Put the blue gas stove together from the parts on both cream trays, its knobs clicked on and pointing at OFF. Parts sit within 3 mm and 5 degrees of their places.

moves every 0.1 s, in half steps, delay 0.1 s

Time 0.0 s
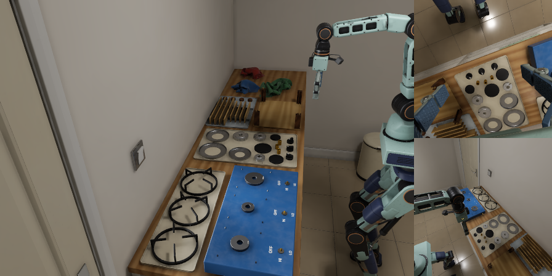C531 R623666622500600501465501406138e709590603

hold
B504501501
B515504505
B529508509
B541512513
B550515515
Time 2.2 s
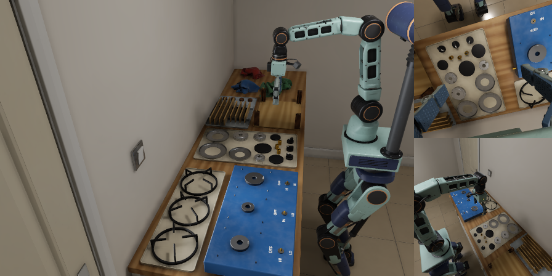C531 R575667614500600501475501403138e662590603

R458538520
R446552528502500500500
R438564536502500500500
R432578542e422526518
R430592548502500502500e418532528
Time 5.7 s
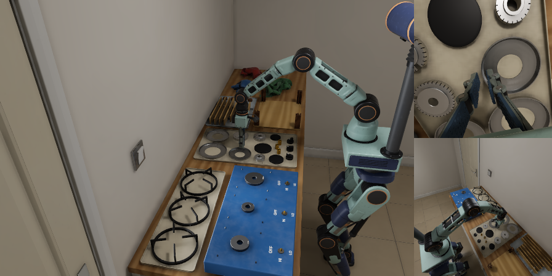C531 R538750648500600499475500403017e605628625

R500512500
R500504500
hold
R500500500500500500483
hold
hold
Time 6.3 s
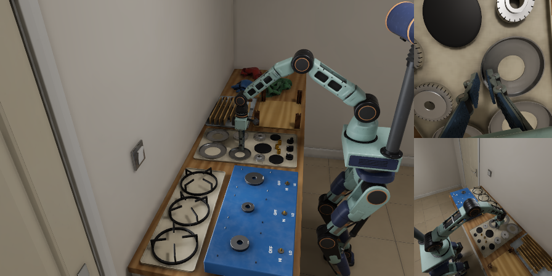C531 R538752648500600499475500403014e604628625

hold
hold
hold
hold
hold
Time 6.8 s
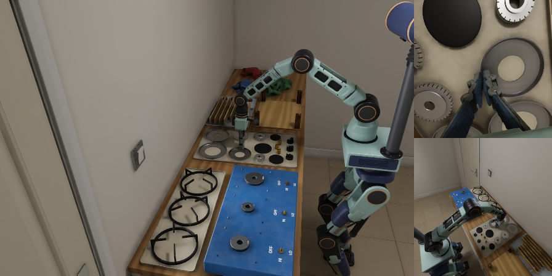C531 R538752648500600500475500403004e604628625

R500482500
R500462496
R500440478
R502432456
R500436430
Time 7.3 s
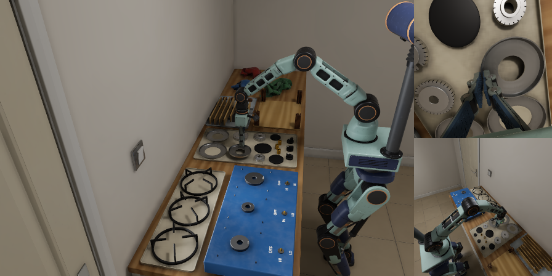C531 R538743645500600500475500403004e608622621

R500452412
R500466402
R502474400
R500480400
R500484398
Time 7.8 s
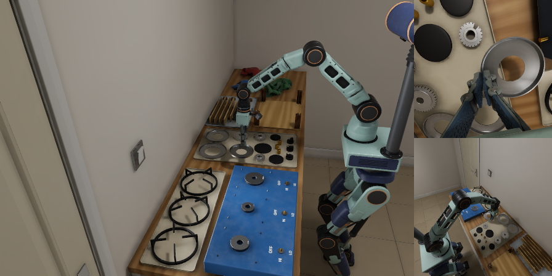C531 R538732623500600500475500403004e612615611

R500484400
R500484398
R500484400
R500484400
R500484398
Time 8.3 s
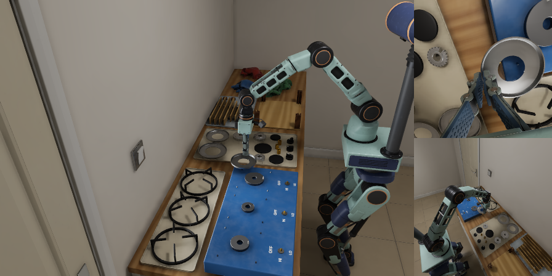C531 R538728595500600500475500403004e614613598

R500486398
R500490400498500498500
R498492398
R500494396
R500498400
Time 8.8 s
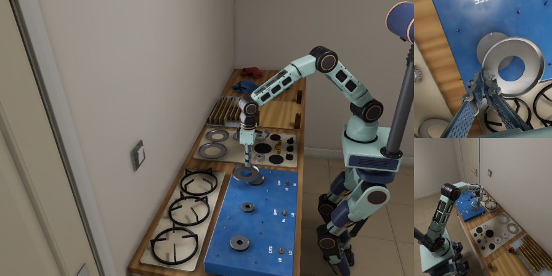C531 R537724566501600500475500403004e614615586

R500502400
R500506396
R500508404
R500508414
R500508432
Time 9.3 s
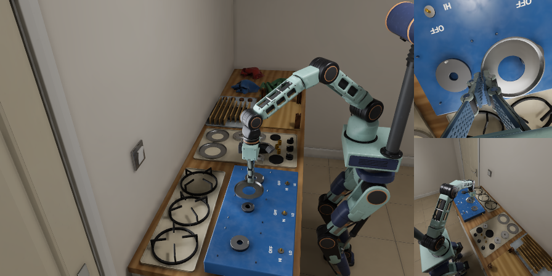C531 R538725536501600500475500403004e611624571

R500508450
R500504476
hold
hold
hold
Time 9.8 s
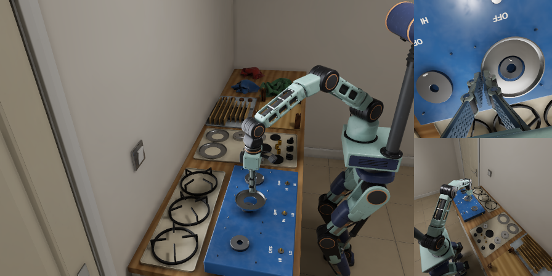C531 R538727527500600500475500403004e610627567

R494508498
R488518496498500500500
R488522496
R490516496498500502500
R494512498
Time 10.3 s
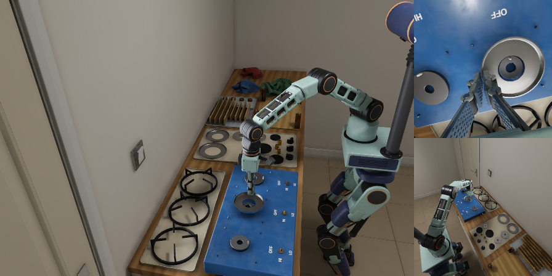C531 R536730526501600499475499403004e608630567

R498510500
R500512500
R500514500
hold
R500502500
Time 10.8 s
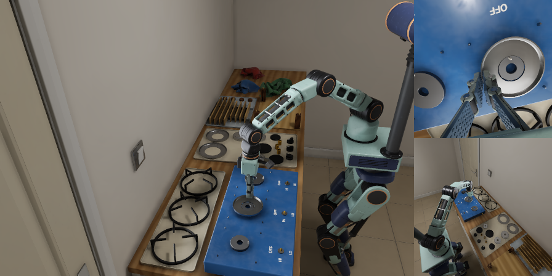C531 R535733526500600498475498403004e607631567

hold
hold
R500504500
R500508500
R500510500
R500508500
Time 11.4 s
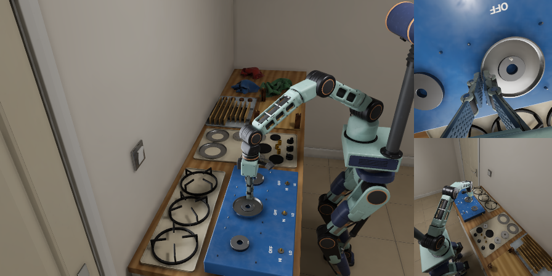C531 R535735526500600498475498403004e607632566

hold
R500502500500500500511
R500500500
hold
hold
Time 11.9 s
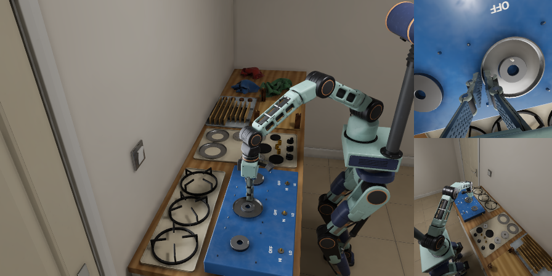C531 R535736526500600499475499403017e607632566

hold
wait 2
R500474504500496500500
R498448514500492500500
R490442544500484500500
R482452576500476500500
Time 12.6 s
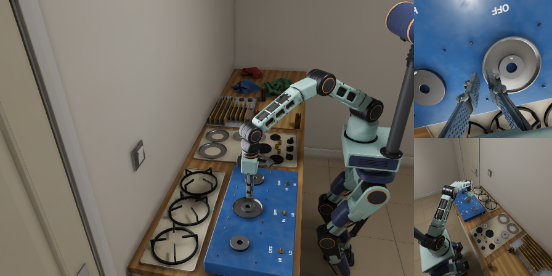C531 R534728528500600498479498402017e608628570

R478476596500472500500
R476496604500472500500
R476510604502472500500
R476516606502472500500
R476516604500472500500
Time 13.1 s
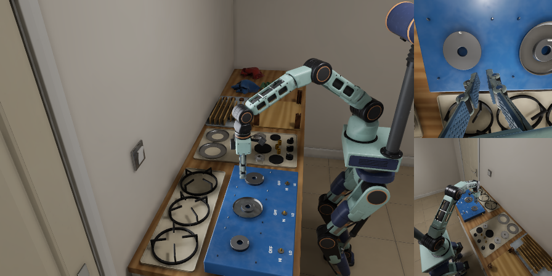C531 R528725556500600499506499400017e606624585

R476516604500472502500
R476518604502472502500
R476518604502472500500
R474522606500472500500
R476522602500472502500
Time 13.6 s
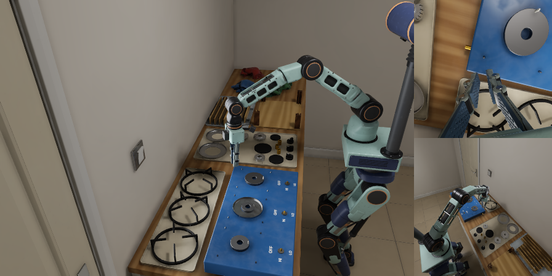C531 R522730585500600499532499405017e602627600

R478524602502472502500
R476526604502472500500
R476530604500472500500
R476532600500472502500
R478532596502474502500
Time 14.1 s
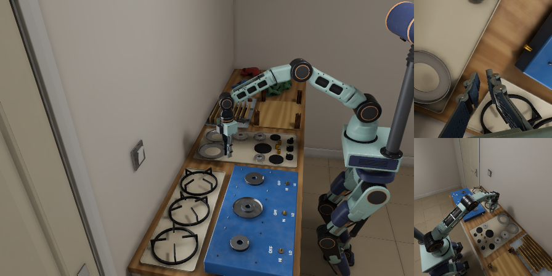C531 R515738613501600499557499418017e597637615

R480532586502476502500
R484528568502480502500
R488520550500486502500
R494510526500494500500
hold
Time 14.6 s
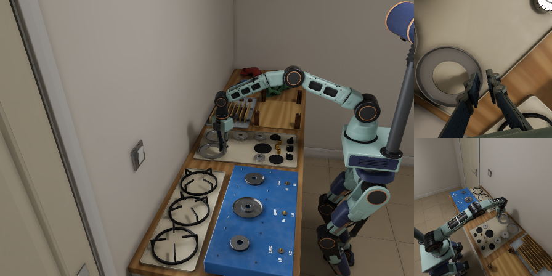C531 R511745632500600499571499429017e594646623

hold
hold
R500518498
R500536494
R500538496
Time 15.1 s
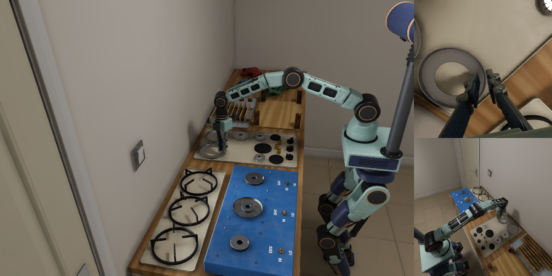C531 R511748632500600500571499429017e593648623

R498522500
R500510500
hold
hold
hold
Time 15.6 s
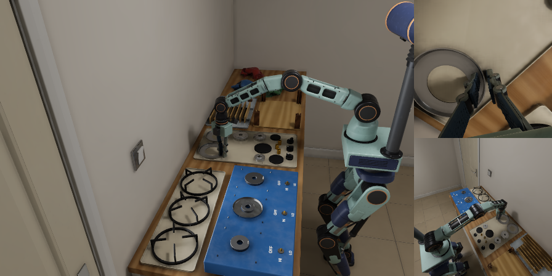C531 R511752632500600500571499429017e593650623

R500500500500500502483
hold
hold
hold
hold
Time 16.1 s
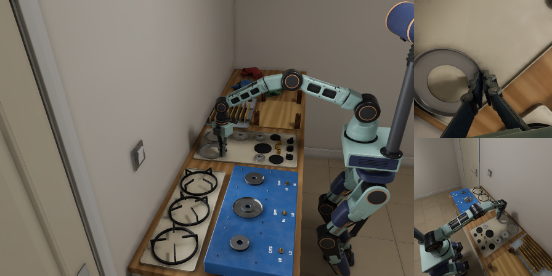C531 R511752632500600500571500429004e593649623

hold
hold
hold
R500482500
R502462494500502500500
R508444472502512500500
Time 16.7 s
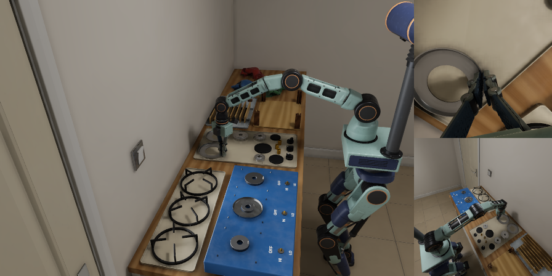C531 R511750632500600499571500429004e594647623

R516438446502522500500
R522444426500526500500
R526454414500528500500
R528466408500528498500
R530472406500528498500
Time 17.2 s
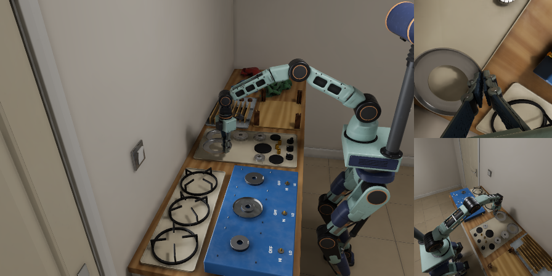C531 R516735614499600500553501415004e599631612

R530476406500530500500
R530476406500528500500
R530478406498528500500
R528478404498530500500
R528480404500528500500
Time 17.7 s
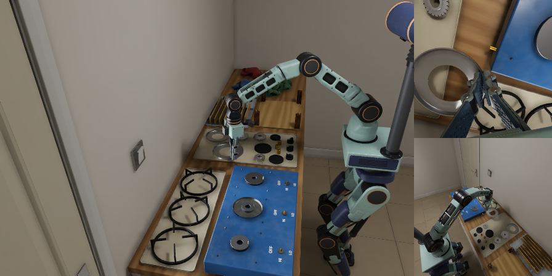C531 R525729587499600500527500404004e606622598

R530482404500528498500
R530486404500528498500
R532492400500528500500
R532496402500530500500
R530498402500530500500
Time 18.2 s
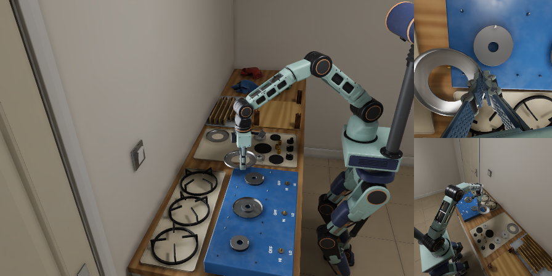C531 R533726560499600500500500400004e611619584

R526504410500526500500
R524510418500524500500
R520510434500520500500
R516506454500514500500
R508504478
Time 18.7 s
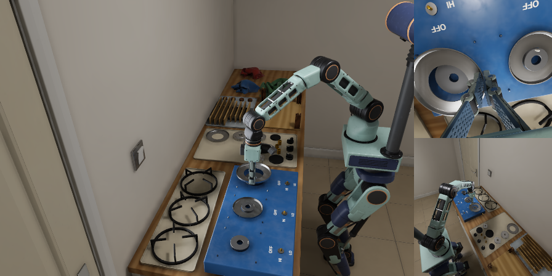C531 R540727538499600500477500403004e613621573

R502500494500502500500
hold
hold
hold
R500500500
R496506506502500500500
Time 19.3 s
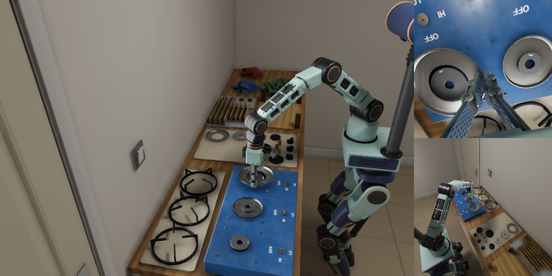C531 R540728536499600500475500403004e613621572

R492514514506500500500
R490518516506500500500
R494514508
R500512502
R502514500
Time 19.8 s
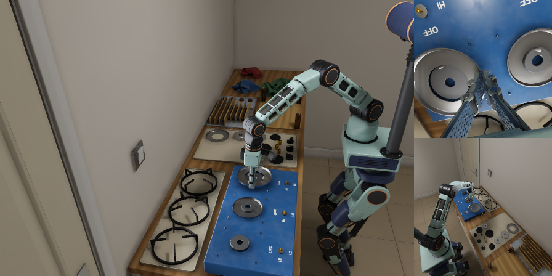C531 R538731539499600503475502403004e611623571

R502512500
R500504500
hold
hold
hold
R500504500
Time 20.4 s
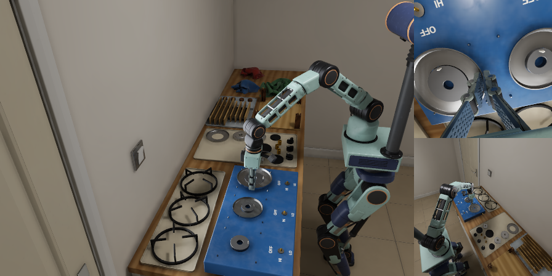C531 R539733539499600503475503403004e611624571

R500508500
R500510500
R500508500
hold
R500500500500500500511
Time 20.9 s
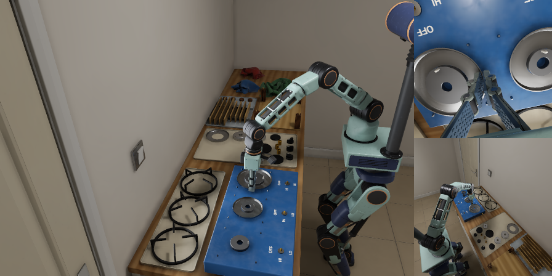C531 R539735539499600503475503403004e610625571

hold
hold
hold
hold
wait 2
R504478508
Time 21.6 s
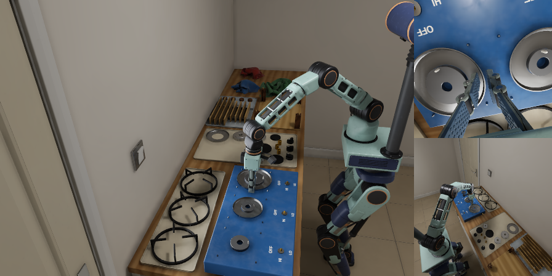C531 R539735539499600503475503403017e610625571

R510456518500498500517
R522452546500494500500
R534466574500492500500
R538480588500492500500
R540492592500492498500
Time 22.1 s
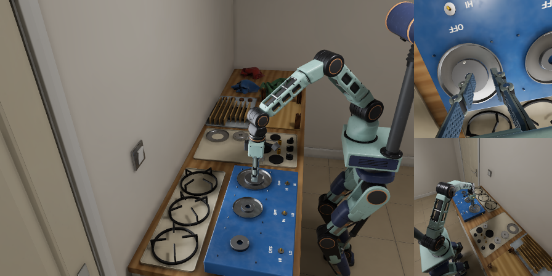C531 R545725554498600502480502402034e619612580

R540500590500490498500
R542504592500490498500
R542504596500492498500
R540506594500492498500
R540506592502492500500
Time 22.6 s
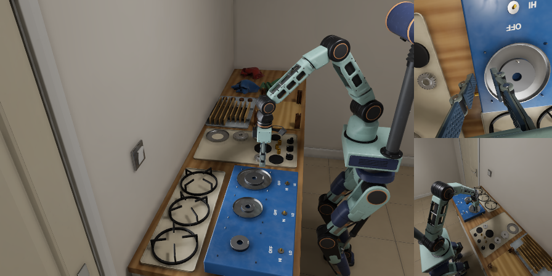C531 R556726577499600501487501401034e625605591

R542506592502492500500
R542504592500492498500
R540504592500492498500
R540506594500490500500
R542508594500490500500
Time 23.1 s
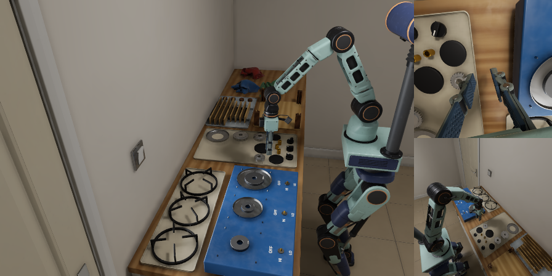C531 R569728605499600501497501400034e635598604

R540512590502492498500
R542516592502492498500
R540518592500492500500
R540518590500492500500
R540522592502492498500
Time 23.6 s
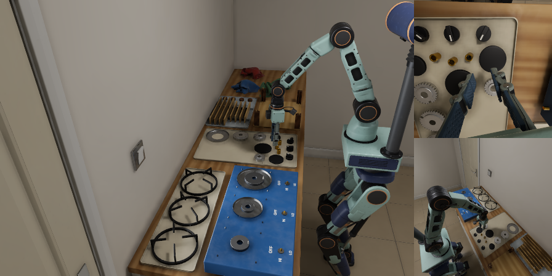C531 R579731628499600500504500400034e638597611

R540526590502490498500
R538528586500490500500
R534526576500494500500
R526522560502496500500
R518516542502496500500
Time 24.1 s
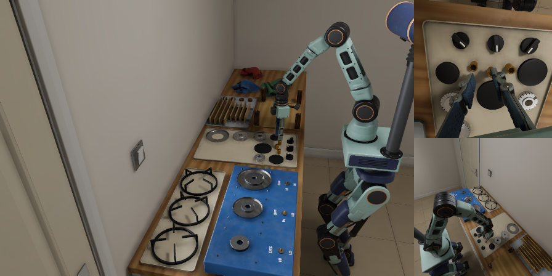C531 R589738651500600500512500401034e638599622

R508508522
hold
hold
hold
R502514498
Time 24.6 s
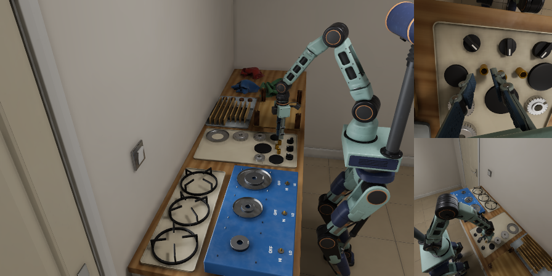C531 R591740655500600500513500401034e637601625

R504528496
R502532496
R500528498
R500522498
R500516500
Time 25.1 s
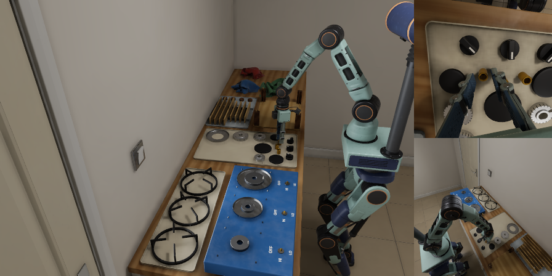C531 R591747654500600500513500401034e633604628

R500508500
hold
hold
R500500500500500498466
hold
hold
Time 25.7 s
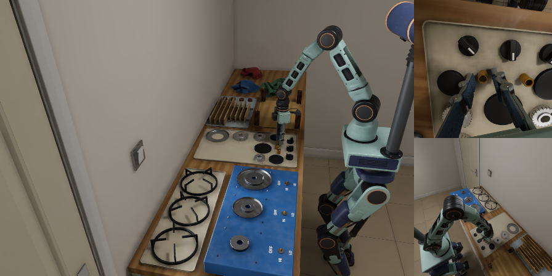C531 R591749654501600500513500401033e632604628

hold
hold
hold
hold
hold
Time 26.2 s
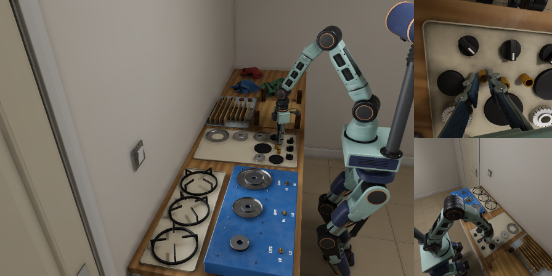C531 R591749654501600500513500401019e632604628

hold
hold
R500480498
R496458494
R486444468500504500500
R472442442500508500500
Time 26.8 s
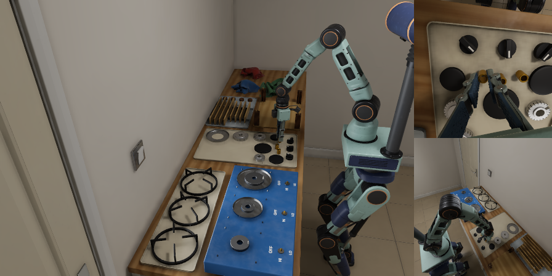C531 R590741652500600500512500401019e636601624

R462450420500510500500
R456462410498510500500
R454472406498512500500
R454480406498512500500
R452482404498510500500
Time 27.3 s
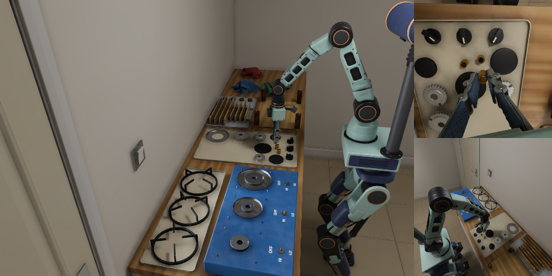C531 R578731627500600501501501400019e638597611

R454482406498510500500
R454482404498510500500
R454482402498512500500
R452484404500512500500
R452486404500510500500
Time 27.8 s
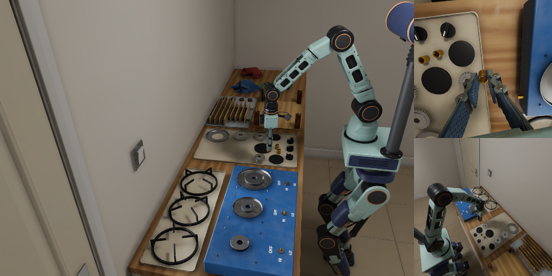C531 R566726603501600500492500400019e634599604

R454492404498510500500
R452494402498510502500
R452498402498510502500
R454504404500510500500
R454508408500510500500
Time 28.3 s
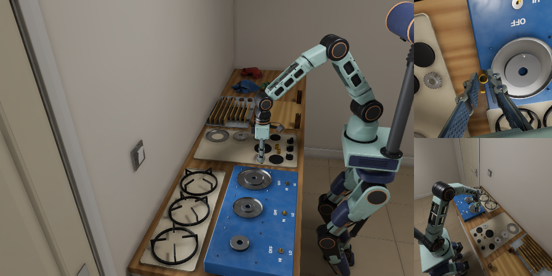C531 R552725574501600501481501402019e623606591

R458510414498510500500
R466508432498508502500
R476506454498506502500
R488504476
hold
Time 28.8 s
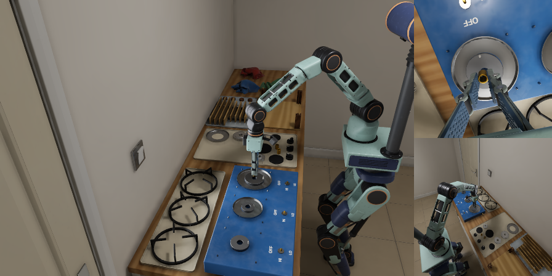C531 R544727557501600500475500403019e616614583

hold
hold
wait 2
R500502500
R500506502498500502500
R500508502
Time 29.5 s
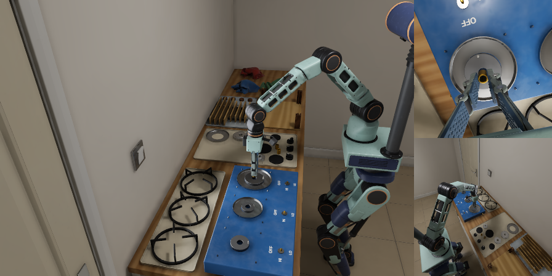C531 R543727557500600499475500403019e616614583

R500508500498500500500
R500510498
R500510500
R500506500
hold
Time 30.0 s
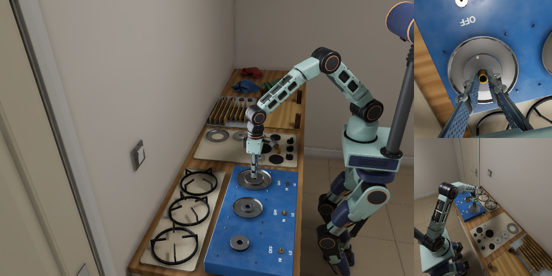C531 R544730558500600498475498403019e615614583

hold
hold
R500504500
R500510502
R500512502
R500510500
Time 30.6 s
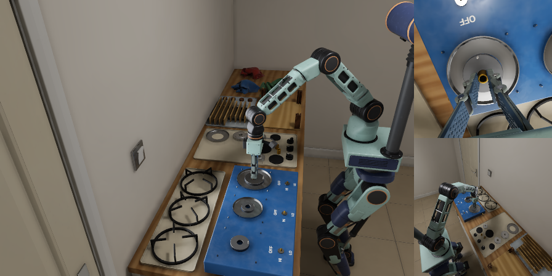C531 R544731558500600498475498403019e615615583

hold
R500502500500500500513
R500500500
hold
R500498500
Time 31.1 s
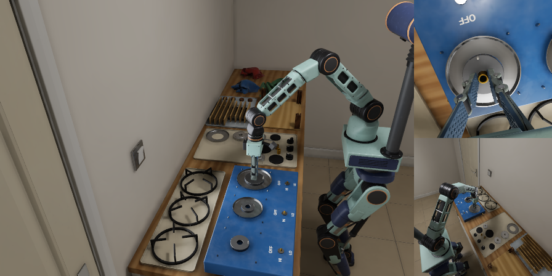C531 R544733558500600498475498403027e614615583

hold
hold
hold
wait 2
R500474506500496500540
R500452520500492500540
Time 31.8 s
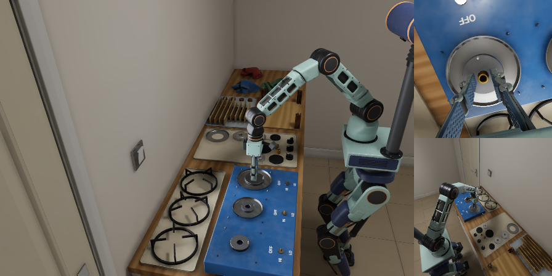C531 R544730558500600498476499403032e615614584

R498448552500488502540
R496462582500482500540
R496484598500480500540
R496504606502482500539
R496514606502482500500
